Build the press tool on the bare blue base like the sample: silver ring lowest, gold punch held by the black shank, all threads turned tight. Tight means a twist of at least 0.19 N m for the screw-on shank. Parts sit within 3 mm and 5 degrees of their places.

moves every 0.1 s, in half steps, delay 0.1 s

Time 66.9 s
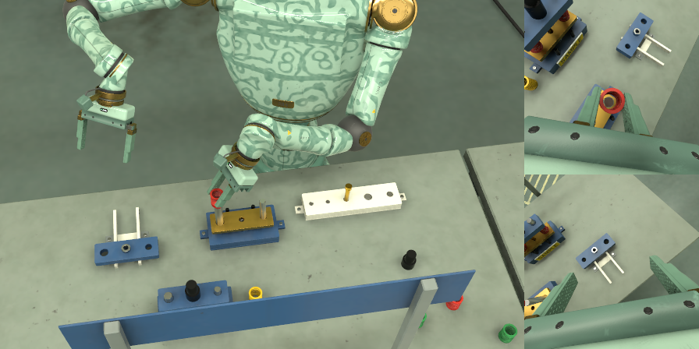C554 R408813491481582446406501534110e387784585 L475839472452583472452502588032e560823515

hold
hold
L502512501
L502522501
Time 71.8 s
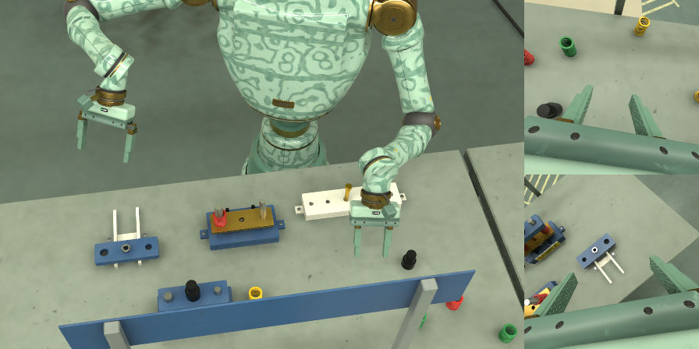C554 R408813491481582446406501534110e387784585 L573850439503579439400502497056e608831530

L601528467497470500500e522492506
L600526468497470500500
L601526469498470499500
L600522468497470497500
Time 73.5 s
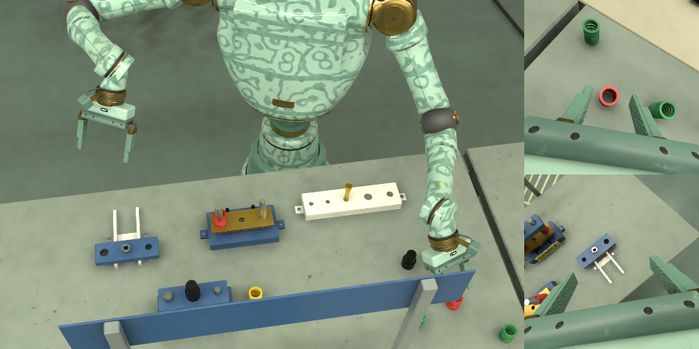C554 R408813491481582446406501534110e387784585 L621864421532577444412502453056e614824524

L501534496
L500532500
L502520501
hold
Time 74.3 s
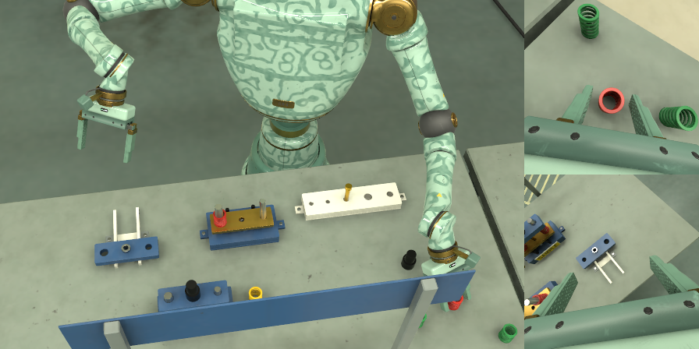C554 R408813491481582446406501534110e387784585 L622871421531577444412502453033e613824523

L502500501500500500490
L502498501500500500490
L502498501500500500490
hold
L500500500
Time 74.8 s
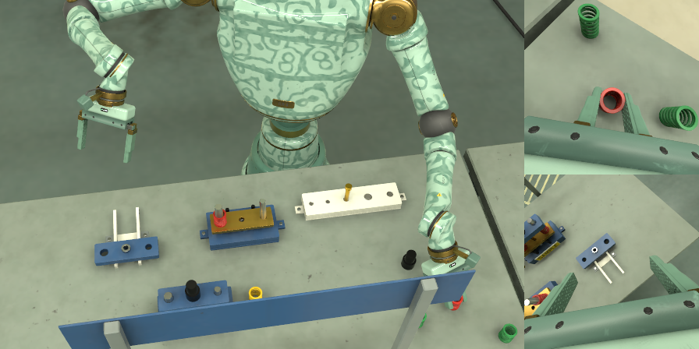C554 R408813491481582446406501534110e387784585 L622871421531577444412502453031e614824523

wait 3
L486476507500506500500
L468452515500514500500
L441446528500524500500
L415452539500534500500e512512532
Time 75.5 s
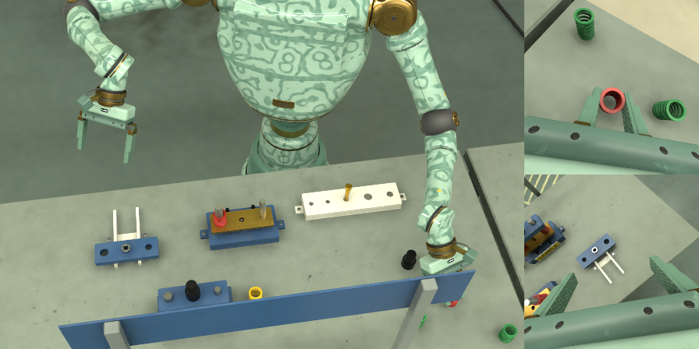C554 R408813491481582446406501534110e387784585 L617865423527577442409502460031e616825527

L402458545500538500500e508512531
L398460546502540501500e507508525
L397464548502540501500e505506518
L397466548500540500500e502504513
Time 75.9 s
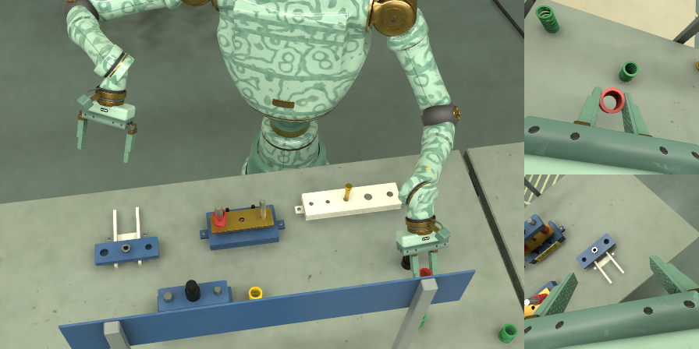C554 R408813491481582446406501534110e387784585 L595856432511577437401503487031e617827532

L395466549500540500500e499504507
L397466551502540501500e496504502
L397468551502540501500e490504496
L397468551502540501500e485504492
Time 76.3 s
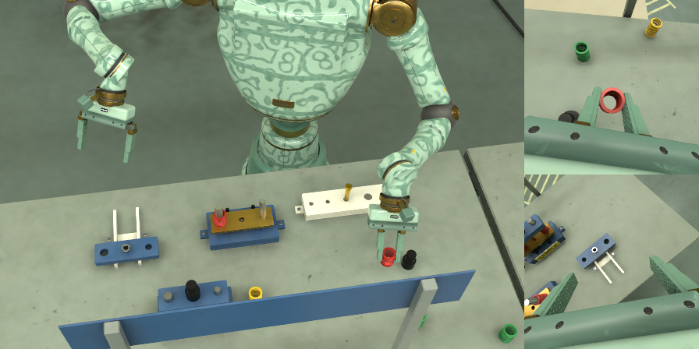C554 R408813491481582446406501534110e387784585 L573850442492578438401503515031e616828533

L396470552500540500500e481504488
L394470554500540500500e475506483
L396470552502540501500e470506479
L396470552502540501500e464504477
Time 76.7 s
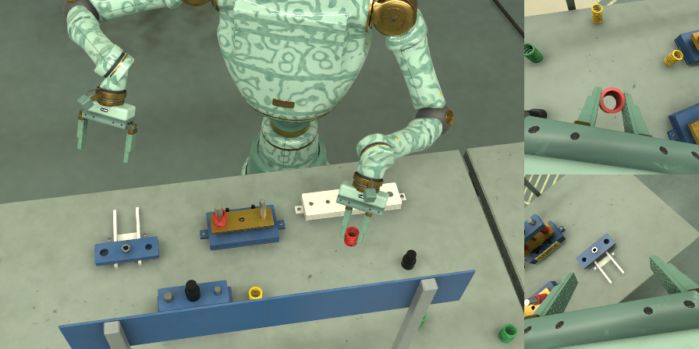C554 R408813492481582446406501534110e387784585 L548843454473578444412503547031e611829530

L397472553499540502500e460504476
L397472553499540502500e453504475
L397474553502540501500e447502472
L399476555502538501500e444498472
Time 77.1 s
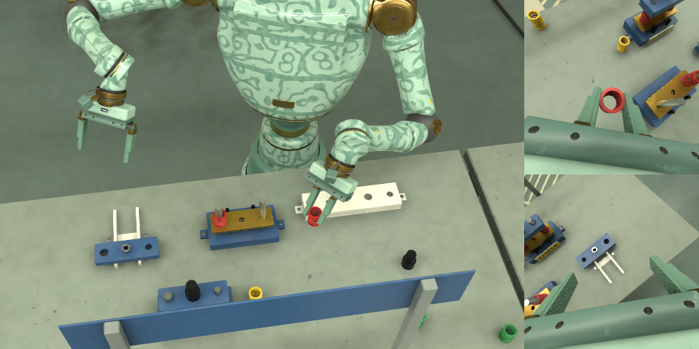C554 R408813492481582446406501534110e387784585 L525838465458579455429502570031e601830524

L397480556500538500500e442498475
L403486553500538500500e442498478
L427506540502530501500e458502493
L458524524502518501500
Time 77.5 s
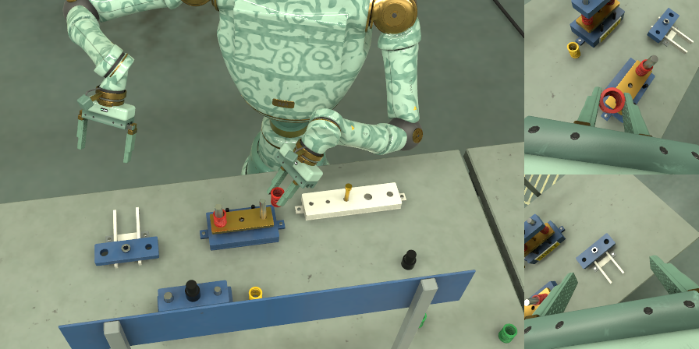C554 R408813492481582446406501534110e387784585 L506836474449579467448502585031e589830520

L482520511
L496508505499502502500
hold
hold
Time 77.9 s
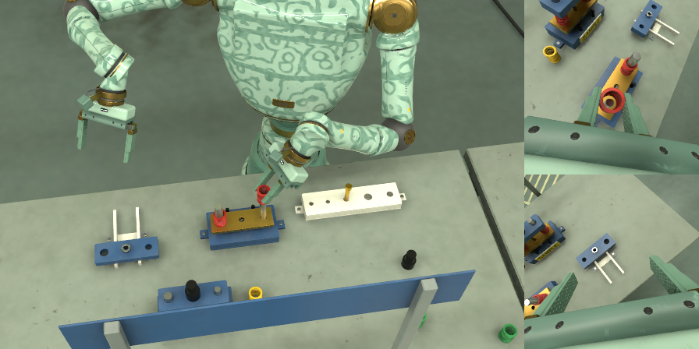C554 R408813491481582446406501534110e387784585 L502839476446579470453502588031e588830521

L503510500
L503520500
L500524500
L500526500
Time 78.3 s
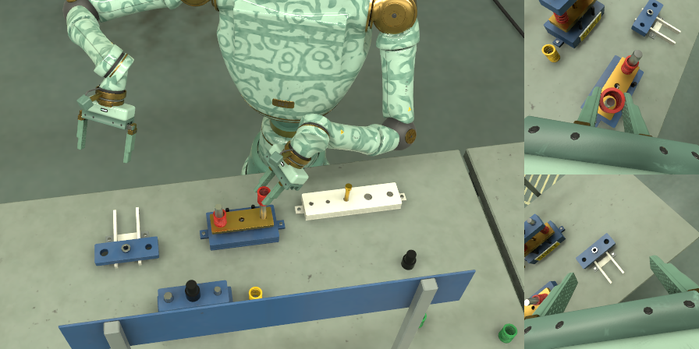C554 R408813491481582446406501534110e387784585 L503842476446579470453502588031e589831522

L500536500
L502548501e507512522
L502552501e506512524
L502550501e506510521
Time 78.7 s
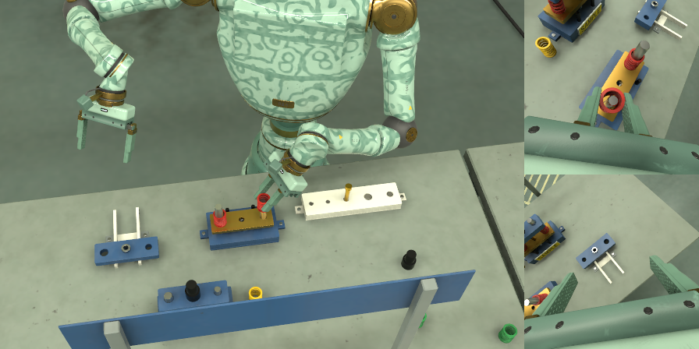C554 R408813491481582446406501534110e387784585 L503852476446579470453502588031e591833527

L500542500e505506515
L500534500e504504511
L502518501e500502506
L502504501
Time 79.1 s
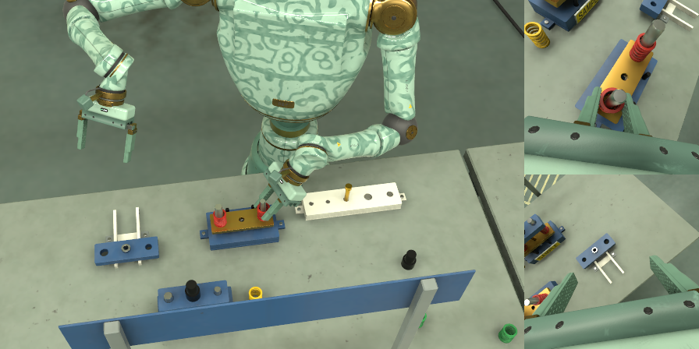C554 R408813491481582446406501534110e387784585 L503860476446579470453502588031e592834529

hold
hold
L500502500501500498513
hold
hold
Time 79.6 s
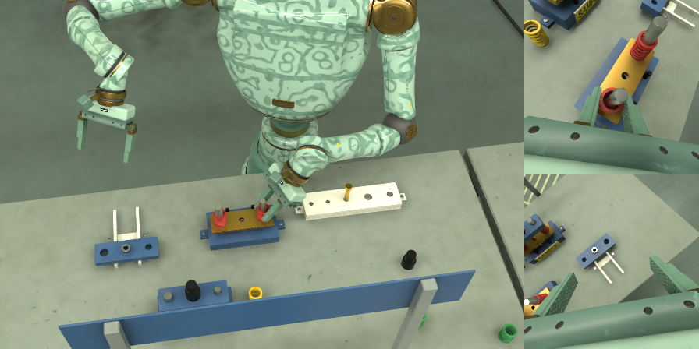C554 R408813492481582446406501534110e387784585 L503860476447579470453502588044e592834529

hold
R497508492503504500500 L502484501
R491522474507514498500 L502460501
R481532454511522494500e512520438 L501442498500498500500
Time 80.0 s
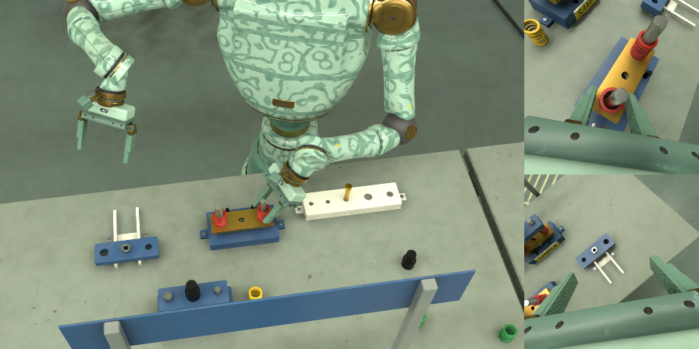C554 R407814490480583447407500537110e389787581 L503858477447579470453502588044e592834528

R468536440512526492500e511504430 L500434497
R456534435514530493491e513492421 L503424497501492498500e479490476
R452532434515532492500e516484418 L511410494503482497500e468486469
R452530434514532491493e522478418 L526404486503476497500e471480464
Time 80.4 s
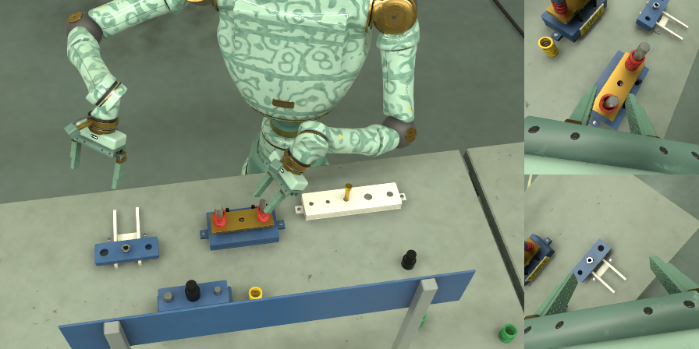C554 R400822477475589461416501555101e392786564 L503842476449579468448501586044e587831522

R452530434512530489500e526476419 L544408477504474495500e483474459
R452530434512530489493e536474414 L562420469504472495500e501468456
R456532432511532488500e548472406 L577432461502472494500e523466456
R469538435511530488493e559476406 L577446461504474495500e532466461
